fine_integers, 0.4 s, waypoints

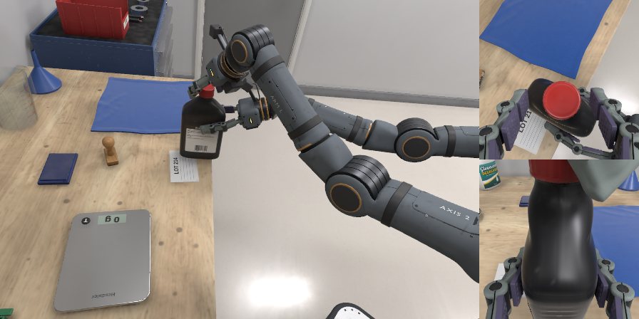R 793 146 1020, 67 67 -32, 71 -71 -1, 57. L 794 153 1122, 62 -16 -77, -27 -96 -1, 68. Camera 322 671 1537, 40 -62 -67, -76 -64 14
79254,14551,102036,-20729,-8528,-14800,5706,79365,15296,112165,28540,-3911,10317,6803

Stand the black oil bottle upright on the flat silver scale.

79270,14557,101784,-20853,-8613,-14726,3508,79377,15354,112131,28535,-3909,10312,2803
